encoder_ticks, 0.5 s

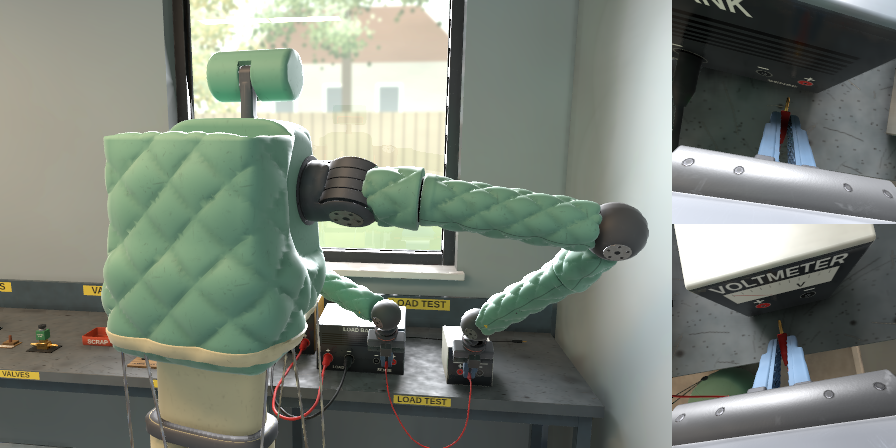R joints 56 83 -105 122 -155 34 -121, 507 -479 70, 44 11 -89, 24 -97 0, 10. L joints 63 1 -111 104 -145 93 -55, 499 -227 70, 44 10 -89, 21 -98 -1, 10. Torso joints 897. Base. Camera -1013 -616 762, 93 34 -16, 35 -94 0
2683,2997,850,3432,287,2434,676,10,2760,2064,785,3226,400,3104,1418,10,897,0,0,2048

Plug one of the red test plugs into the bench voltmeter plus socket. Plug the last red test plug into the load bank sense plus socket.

2708,2958,819,3423,264,2453,716,0,2757,2055,792,3179,399,3074,1391,0,896,0,0,2048
